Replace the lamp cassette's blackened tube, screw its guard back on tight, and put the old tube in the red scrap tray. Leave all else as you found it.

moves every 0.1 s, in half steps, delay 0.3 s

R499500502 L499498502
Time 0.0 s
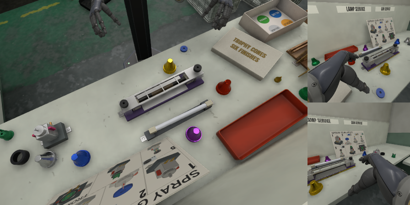C566 R444622397553567449461466415096t515488623i521606624m504606625r487607622l472604602e411634515 L555626404450579464478528593096t515512623i521394624m504394625r487393622l472396602e533642487

hold
Li501500500r500511501l500502501
Li502500500m501500500r500542494l502524507
Lm502500500r502564467l506554496
Li502500500r503553448l507562468
Lr502526452l504540454
Ll502514464
Lr500500492
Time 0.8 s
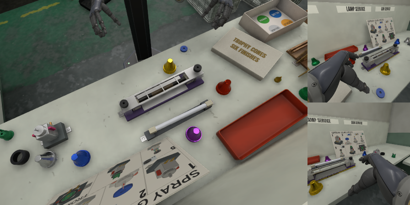C566 R444622397553567449461466415096t515488623i521606624m504606625r487607622l472604602e411634515 L555626404450579464478528593096t515512623i523395624m505394625r488435615l474421609e533642487

Lr500499497l501500497
Ll501500498
Ri501500500r500489501l500498501 Ll501500498
Ri502500500m501500500r500458494l502476507
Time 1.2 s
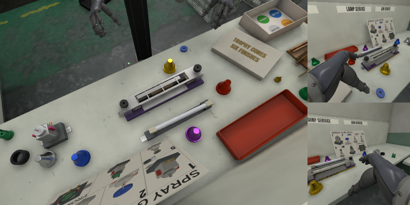C566 R444622397553567449461466415096t515488623i521606624m504606625r487607622l472604602e411634515 L555626404450579464478528593096t515512623i524395624m506394625r490461567l478462564e533642487

Rm502500500r502436467l506446496 Ll500500498
Rm502500500r503447447l507438468
Ri501500500r502475452l504460454
Ll500499499
Rr500500493l501500485
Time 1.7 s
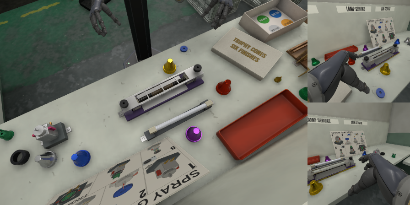C566 R444622397553567449461466415096t515488623i523605624m505606625r488565615l474579609e411634515 L555626404450579464478528593096t515512623i524395624m506394625r490460566l479462562e533642487

Rr500500498l501500497
Rl501500498 B503499501
Rr500500499l500501497 B511496502
B522492504
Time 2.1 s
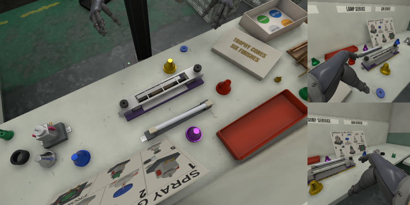C566 R444622397553567449461466415096t515488623i524605624m506606625r490540568l478539564e411634515 L555626404450579464478528593096t515512623i524395624m506394625r490459566l478461560e533642487

Rl500500498 B533488506
B542485508
B549482509
B553481510
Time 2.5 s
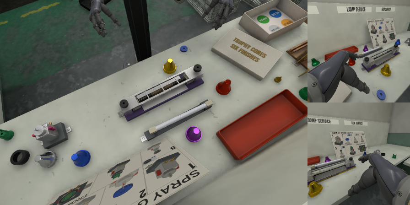C566 R444622394554567449462465415096t515488623i524605624m506606625r490540566l478540561e411634509 L555625401450579464477529593096t515512623i524395624m506394625r490459566l478461560e533642483

B556480510
B556480510
B555480510
R498498503 B551482510
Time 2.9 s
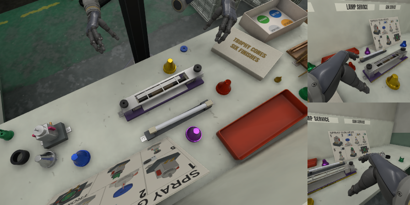C566 R444623367555567451464466413096t515488623i524605624m506606625r490540566l478539560e407634479 L555626378452579463474528592096t515512623i524395624m506394625r490459566l478461560e530642457

B545484509
B537486507
B528489505
B518494503
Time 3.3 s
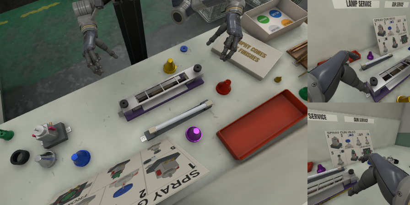C566 R445623344557567452467466412096t515488623i524605624m506606625r490540566l478539560e405634459 L555626358453579461472528592096t515512623i524395624m506394625r490459566l478461560e529642440

B507498501
hold
hold
hold
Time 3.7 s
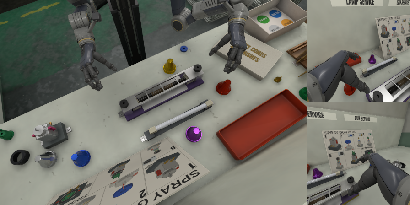C566 R446623330557567453468466412096t515488623i524605624m506606625r490540566l478539560e404634446 L556626346453579461470528591096t515512623i524395624m506394625r490459566l478461560e528642428

hold
hold
R502506497494508513500t500508501i500489501m500492500 L494500501503504495500t500492501i500511501m500508500
R511508498489516526500t500512501i500485501m500488500 L490498508507506490500t500488501i500515501m500512500
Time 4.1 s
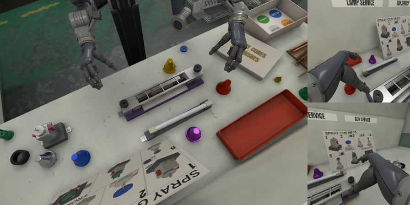C566 R446622332557567453468465412096t515488623i524605624m506606625r490540566l478539560e404634445 L556625347453579460470528591096t515512623i524395624m506394625r490459566l478461560e528642428

R518504495494514544500t500512501i500486500m500488500 L488496511510510485500t500488501i500514500m500512500
R517502490503508556500t500512500i500489500m500488500 L486498510512512482500t500488500i500511500m500512500
R511504481517490553500t500513500i500488500m500488500 L484498506514514480500t500487500i500512500m500512500
R510504475531470543500t500513500i500494500m500488500 L479500505514514480500t500487500i500506500m500512500
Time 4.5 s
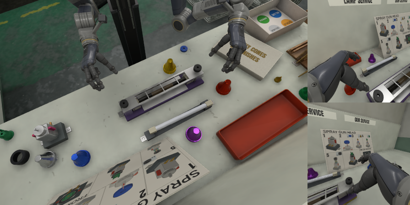C566 R447624330544572447467458416083t515497624i524593626m506597625r490540566l478539560e406636442 L555626347456583465474526593083t515503624i524407626m506403625r490459566l478461560e530642426

R512506472536452532500t500505500i500495500m500490500 L473502511513514477500t500495500i500505500m500510500
R516508470533444525500t500504500i500497500m500495500 L469502517513514477500t500496500i500503500m500505500
R517508468529440522500t500503500m500496500 L465502522512514479500t500497500m500503500
R520510468525436520500 L464506524512514479500
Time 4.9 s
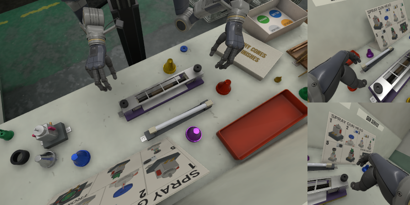C566 R450626325520590462495463407056t515511624i524582625m506583625r490540566l478539560e408645411 L552626349466591478488519597056t515489624i524418625m506417625r490459566l478461560e533641424

R519518469520434516500t500507499i500496499m500495499r500501499l501500499 L466520521512514479500t500493499i500504499m500505499l501500499
R518528471514434515500t500501500i500499500m501500500l501500500 L469532517510514478500t500499500i500501500m501501500l501500500
R514536476509434516500m500501500 L473540515510514478500t500492499i500504499m500504499r500500499l500500499
R511540484503436517500 L479544512509514480500t500502500i500499500m500498500r500501500l500500501
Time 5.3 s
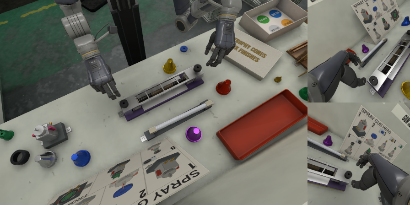C566 R454629319514599491542485411049t515514624i524579625m506578625r490540566l478539560e406641385 L545628353480597489501511599049t515486624i524421625m506421625r490459566l478461560e532641425

R507546493498446513500m500501500r500500501 L487548508507512483500i500499500l500500501
R504550498496460509500 L495550504505508486500r500500501l501500500
R501548503497478505500 L499546502503504492500
R499544504499492502500e494508520 L499540502
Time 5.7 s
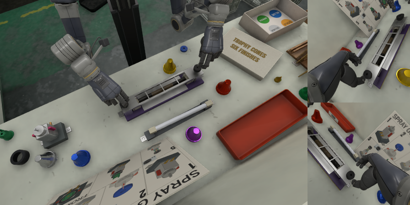C566 R456636315505600501577497436047t515516624i524578625m506578625r490541566l479539560e404638377 L541636356494600497511503599041t515481624i524424625m506424625r490460565l478461559e527643428

R501532503 L499530502
R499518502 L499518502
R499508502
L501502503
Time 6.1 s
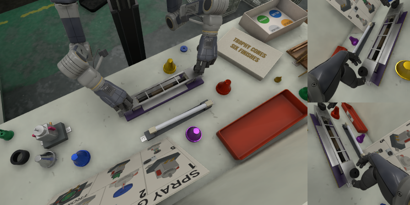C566 R456646314500600500588500453048t515515624i524578625m506578625r490540566l479539560e403639379 L541646356500600500515500599047t515485624i524422625m506422625r490460566l479461560e520644433

hold
hold
L499498502
hold
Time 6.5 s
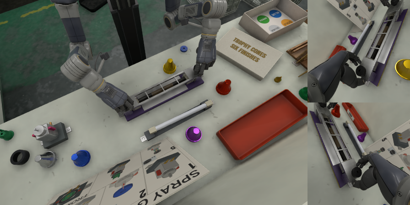C566 R456649314500600500588500453048t515515624i524578625m506578625r490540566l479539560e403640381 L541649356500600500515500599048t515485624i524422625m506422625r490460566l479461560e518645434

hold
hold
R499498504 L498498503
hold
L499498504
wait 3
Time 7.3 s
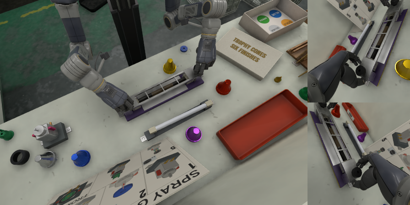C566 R456649314500600500588500452048t515515624i524578625m506578625r490540566l479539560e403640381 L541649356500600500515500599048t515485624i524422625m506422625r490460566l479461560e518645434

R501498506500498500500t500509500i500492500m500492500 L499500504500498500500t500491500i500508500m500508500
R500498507500496500500t500512500i500488500m500488500 L500500507500496500500t500488500i500511500m500511500
R501498506t500512500i500488500m500488500 Lt500488500i500511500m500511500
Rt500503499i500498499m500499499r500500499 Lt500498500i500501500m500501500
Rt501513496i499494498m500494497r500500498l500500498 Lt501488497i499506499m500505498r500500498l500500498
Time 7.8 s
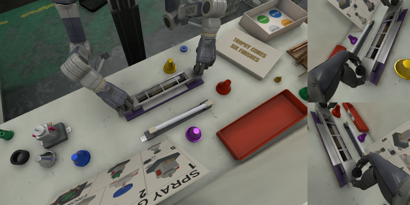C566 R456649315500600500589500454036t515521624i524572626m506572625r490540566l479539560e403640381 L541649357500600500513500599035t515478624i524428625m506428625r490460566l479461560e518645435

R498500503500498500500t503528490i498488496m499488494r500500497 L499500504500498500500t503473491i498512496m500512495r500500497
R498498503500492500500t504535485i498483494m499483493r500500497l500500497 L499498504500492500500t504466486i498518494m500517493l500500497
R499498502500482500500t504533487i498483495r500500497 L501498503500482500500r500500497
R501498503500458500500t504534486i498480494m500481493r500500497l501501497 L499498502500460500500t504466486i497521494m499520492r500500497l501499497
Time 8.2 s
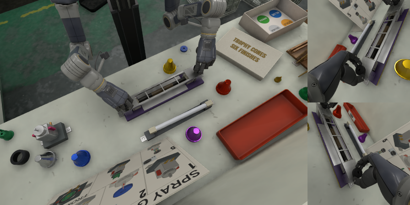C566 R457649315500600500589500454029t515525624i524569625m506570625r490540565l479539559e403640381 L541649357500600500513500599030t515474624i524430625m506429625r490460565l479461559e517645435

R501498503500436500500r500500497 L499498502500434500500t503473490i497516496m499517494
R501498503500424500500i497481494r500500497l501501498 L499498502501412498500t502477492i497514496m499515495r500500497l501499498
R501498503500420500500t503535485r500500497l500500498 L499500504501398498500t502476492i497513496l500500498
R501498503501418498500 L499500504500392500500t503474491i497515496m500515495r500499497l500500498
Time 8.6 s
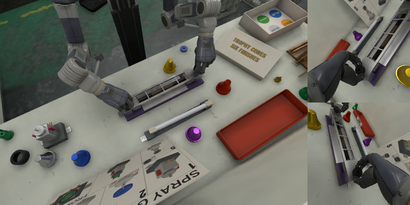C566 R456649315500600500597500476027t516527624i524568625m506569624r490540562l479540556e402639378 L540649357500600500490500600027t515472624i525431625m506430625r490460562l479460556e515645437

R501498503499420497500t502527490i498486496m500487495l500500499 L502500504500394500500t502479493i498512497m500513496r500500498
R502498504498426499500t501510498i500495499m500495499r500500501e497452440 L501500506500408500500t501493498i499505499m500505499r500500501l500500501
R502498504498438499500t500499500i500501500m500501500l500500501e488448443 L501498506501430498500t500501500i501500500m500499500
R502498504500468500500t500498500i500502500m500502500e484464467 Lt499502500i500499500m500498500
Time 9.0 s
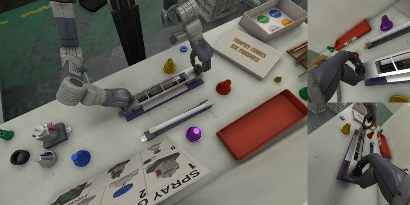C566 R456649315500600501594500535027t516527624i524568625m506569625r490540559l479540553e401631364 L540649357500600500425500566027t515472624i524431625m506429625r490460559l479460553e514645438

R499500504500504500500t499498500i500504500m500504500 L501500506500502500500t499503500i500498500m500497500
R499500504500544500500t499497500i500504500m500505500 L501500506499542502500t500504500i499496500m500496500
R499498504500568500500t499491500i500509500m500508500r500500502l500500502e481536545 L501498506499566502500t500511500i499491500m500493500r500500502l500500502
R501498503500548500500t499490500i500506500m500505500 L501498503500548500500t500509501i499491500m500496500r500499503l501501503
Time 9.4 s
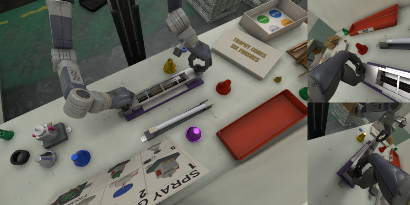C566 R456649314500600500576500565032t516523624i524570625m506570625r490540560l478540554e399622354 L540649357501600500405500532032t516475624i525429626m506427625r490460560l478460554e520644428

R500498500500518500500t500494500 Li499496500r500500504l501502503
R501500498t500499500r500500502l500500502 L501500498500504500500t500501500i499501500r500499503l501501503
Rm500501500r500500502 Li500502500r500500502l500500502
Rr500500502 Lr500500502
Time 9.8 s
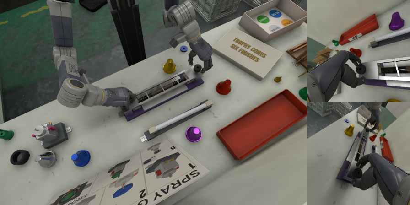C566 R456649315500600500594500535048t515515624i524578625m506578625r490540562l478540556e395627361 L540649358500600500421500562049t515484624i524420626m506422625r490460562l479460556e516645436

R501498506r500500502l500500501 L501498503l500500501
R513498506498504499500r500500502 L506500492500504500500
R525500503498508499500r500500502l501500501 L512502479500510500500
R533500491500510500500l501499502 L510500468500512500500
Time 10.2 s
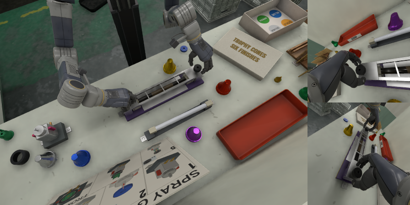C566 R457649315500600501594500534048t515515624i524578625m506578625r490540564l478540557e395627361 L541649357500600500422500562048t515484624i524421626m506422625r490460565l479461559e515645436

R536500483500510500500 L505500465500512500500
R538500490500508500500t498506500 L509500465498512499500
R539500503500508500500t499510500 L519498472498512499500t501494500
R535500519500510500500t502513500 L530498484499512502500t500492500
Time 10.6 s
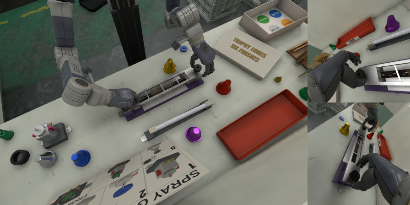C566 R461649314500600500596500528055t516508624i524578625m506578625r490540566l479540559e397627361 L542649352500600501426499568052t514489624i524421626m506422625r490460566l479461559e518644433

R528498534500510500500t505514500 L538498497499512502500t498491500e517498497
R512498542500510500500t509512500 L536498515498512499500t495492500
R495498543500510500500t511506500 L530498530498512499500t490493500
R477498533501510498500t510499501 L512500540500512500500t488500500
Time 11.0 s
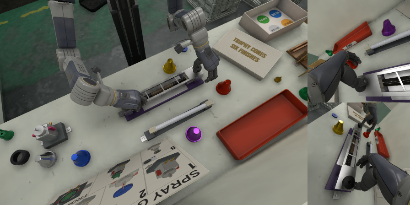C566 R468649313500600500598500522050t507513624i524578625m506578625r490540566l479539560e400627359 L545649346499600501433499574051t522488624i524421626m506422625r490460566l479461559e521644429

R465500519501512498500t505495501 L493502542500512500500t490505500
R466500501500510500500t499494501 L478502531500514500500t494509501
R471500485500510500500t497494500 L470500518501512498500t498510501
R480500472500510500500t496495500 L466500503500512500500t501509501
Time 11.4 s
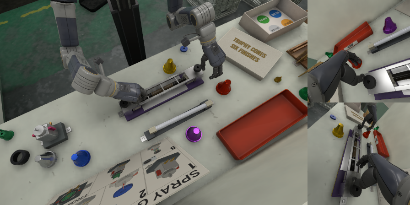C566 R467649320500600500599500515040t518523624i524578625m506578625r490540566l479539560e399632366 L550648351500600500439500579037t513474624i524421626m506422625r490460566l479461559e521644432

R489500463500510500500t494494500 L462500491500512500500t504507500
R499498458500510500500t491495500 L466500479500512500500t507505500
R511500459498510499500t488499500 L472500471500512500500t509501500
R526500469498508499500t487506499 L487500467500512500500t509497500
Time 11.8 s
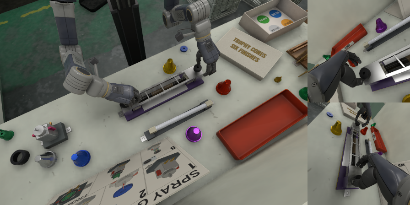C566 R461649317500600501600500506049t525514624i524578625m506578625r490540566l479539560e397632367 L543649354500600500448500585050t506487624i524421626m506422625r490460566l479461559e516645436

R535500488500508500500t491510499 L504500466500512500500t507494500
R539498507500508500500t496511499 L521498476499512502500t504493500
R535496524498510499500t500511500 L532498488499512502500t501492500
R522496535498510499500t504510500 L535498502500512500500t498492500
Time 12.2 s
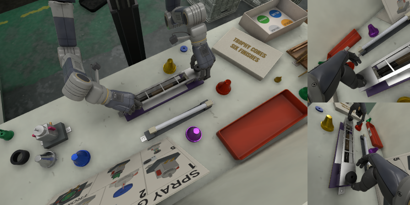C566 R464649310500600501600500500055t511508624i524578625m506578625r490540566l479539560e398630364 L539649348501600501455500589055t516492624i524421626m506422625r490460566l479461559e519644433

R509498540500510500500t509507501 L535498517500510500500t493494500
R490500539502510501500t511501501 L527498531498512499500t491500500
R476500532502510501500t512495502 L515500542500512500500t489506501
R467500516500510500500t510490502 L496502541500512500500t489512501
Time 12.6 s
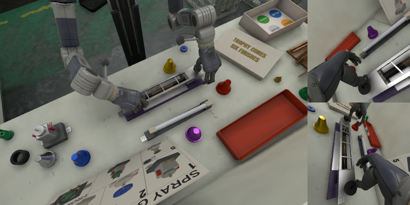C566 R469649314501600500600499493041t504522622i524578625m506578625r490540566l479539560e400632366 L545649345500600501464499593043t525479624i524421626m506422625r490460566l479461559e523644430

R464500500500510500500t506488502 L477502533500514500500t493515502
R466500482500510500500t502489501 L465502519500514500500t497515501
R475500469500510500500t499492500 L459500506500512500500t502511501
R490500462500510500500t496493500e492488480 L458500493502512501500t505508500
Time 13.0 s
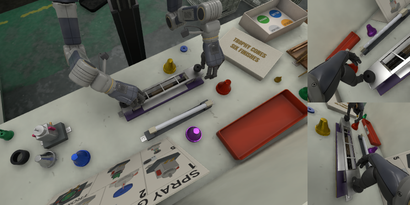C566 R464648318500600500599500485043t520520624i524578625m506578625r490540566l479539560e399636373 L547648352500600500473500596043t510479624i524421626m506422625r490460566l479461559e519644434

R501500460500510500500t493497500 L462500484502512501500t507503500
R514500466498510499500t491503500 L476500474500512500500t507498500
R527500478498508499500t491509500 L492500470500512500500t506495500
R538498494498508499500t493512500 L508500471500512500500t504493501
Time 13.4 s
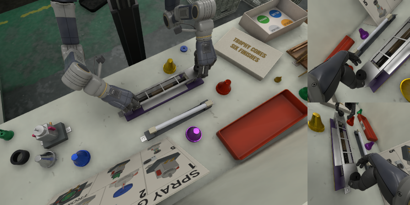C566 R461648313500600501597500478057t524506624i524578625m506578625r490540566l479539560e398635371 L539648352500600500481500598056t510492624i524421626m506422625r490460566l479461559e517645435

R541498511500510500500t497514500 L521500476500512500500t502490500
R535498527500510500500t502515500 L532498485498512499500t498489500
R524498539500510500500t509513500 L539498500497512501500t494490500
R505500545500510500500t512507501 L540500520499512502500t491494500
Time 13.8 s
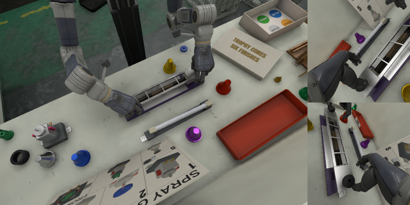C566 R465648308500600500596500471056t507507624i524578625m506578625r490540566l479539560e399633367 L537648346500600501490499600056t520493624i524421626m506422625r490460566l479461559e522644431

R489500544500510500500t513499501 L529500535500512500500t489500500
R475500529500510500500t510493502 L512502542500512500500t490507501
R467500513500510500500t506489502 L493502542500512500500t493512501
R466500493500510500500t502490501 L476500532500512500500t498514501
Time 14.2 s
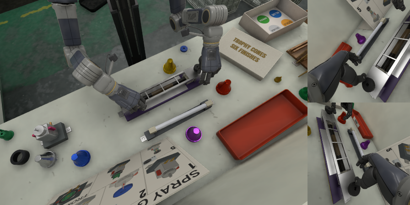C566 R468648313500600500593500464035t512528622i524578625m506578625r490540566l479539560e401635371 L544648345500600500499500600036t520473623i524421626m506422625r490460566l479461559e525643429

R466500482500510500500t499491501 L467500523500512500500t501512501
R465498491500510500500t496492500 L476500527500512500500t506509501
R463498504500508500500t493494500 L489498534500512500500t508505501
R477498509500504500500t493498500 L497498525t506500500
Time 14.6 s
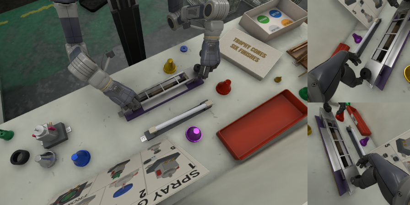C566 R462648315500600500590500456046t524517624i524578625m506578625r490540566l479539560e400638377 L542648353500600500509500600049t506486624i524421626m506422625r490460566l479461559e521644433

Rt496501500 Lt503496500
Rt497503500 L502500504
R502498501500500500500t499503500
hold
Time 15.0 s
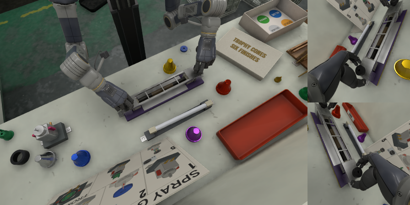C566 R456648315500600500588500452050t516513625i524578625m506578625r490540566l479539560e399639380 L540648357500600500514500599052t515488624i524421626m506422625r490460566l479461559e518645435

Lt500499500
R501500503 L497498501
R511500495 L495500489
R520502485 L489502478
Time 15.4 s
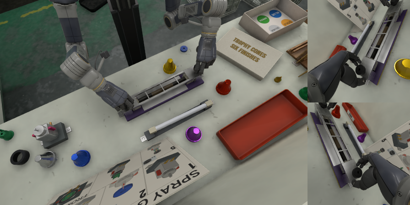C566 R457648315500600500588500452048t515515625i524578625m506578625r490540566l479539560e399639379 L541648357500600500514500599049t515485624i524421626m506422625r490460566l479461559e518645435

R516500472 L478502475
R511500466 L471500478
R515500467 L474498475t501496500
R526500476t499510499 L485498468t501493500
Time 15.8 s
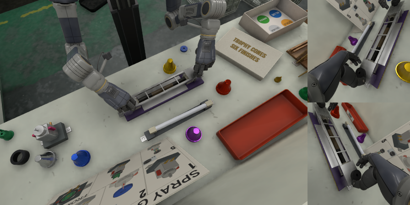C566 R459648313500600501588501453051t516512625i524578625m506578625r490540566l479539560e399638377 L539648354500600500514500599050t515487625i524421626m506422625r490460566l479461559e520644434

R537500492t502512499 L504500466t500492500
R543500508t505513499 L522500469t499491499e535492478
R538498529t508511500 L535498481t496492499e533492484
R525498544t510507500 L544498499t494496499
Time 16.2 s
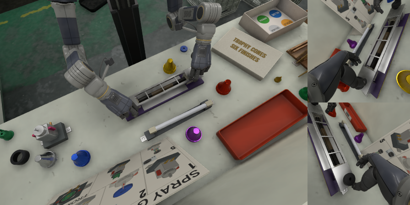C566 R463648306500600500588500452053t509511624i524578625m506578625r490540566l479539560e400635370 L534648347500600501514500599051t518488625i524421626m506422625r490460566l479461559e523644430

R503500548t510500501 L540498520t493501500
R485500543t507495501 L531500533t493506500
R472498527t503493501 L514500539t495511501
R468498512t500493501e487504515 L498500538t499514502
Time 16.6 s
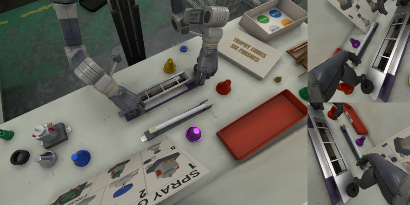C566 R468648312500600500588500453038t517525623i524578625m506578625r490540566l479539560e402636373 L542648345500600500514500599037t516473623i524421626m506422625r490460566l479461559e528643428

R468500493t497494501 L480500530t502514502
R470500480t495494501 L465500522t506511501
R478500468t493495500 L459500511t508507501
R488500460t490498500 L459500496t509502501
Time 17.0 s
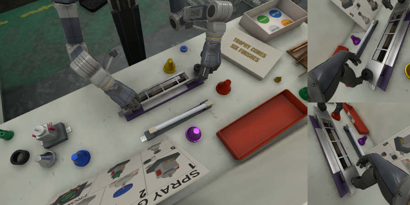C566 R464648316500600500588500453044t521519624i524578625m506578625r490540566l479539560e400638377 L544648351500600500514500599045t508481623i524421626m506422625r490460566l479461559e525643431

R504500462t489504500 L470500480t507499501
R522500469t490510500 L485502473t503496500
R537500489t495512499 L504500469t500494500
R542496507t499512499 L518498471500500500500t497494499
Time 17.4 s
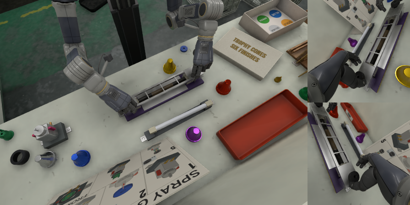C566 R460648310500600501588501452058t518505624i524578625m506578625r490540566l479539560e399636374 L536648352500600500514500599055t515491625i524421626m506422625r490460566l479461559e521644433

R536496525t504510500 L530498482t495494499
R527496538t509508501 L539498496t491494499
R513498545t512502501 L543498515t490499500
R494502547t513495502 L537500530t490504500
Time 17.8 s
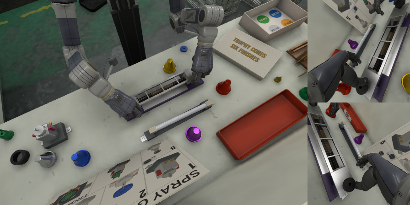C566 R466648307500600500588500452047t504516623i524578625m506578625r490540566l479539560e400634370 L536648345500600501514499599049t522486625i524421626m506422625r490460566l479461559e525643429

R477502533t509490501 L522500539t492510501
R467500516t504489501 L502500540t497514501
R465498495t502492501 L482500534t500513501
R467500485t498502500i500496500m500497500 L470500523t503509501
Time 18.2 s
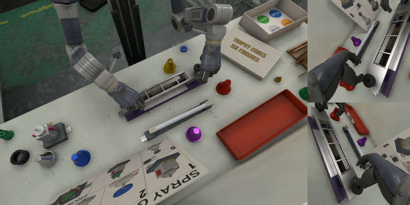C566 R467648315500600500588500453039t517524624i524578625m506578625r490540566l479539560e401637374 L544648347500600500514500599038t511474623i524421626m506422625r490460566l479461559e528643429

R468500493t495500500i500488500m500489500 L463500511t506506501
R468498507t494501500 L462500503t508502501
R479498510500498500500t496503500i499501500m500502500 L469500510t507498501
R493498507500496500500t499512498i499499499m500499499r500500498l500500498 L481500524t503501500i500505500m500504500
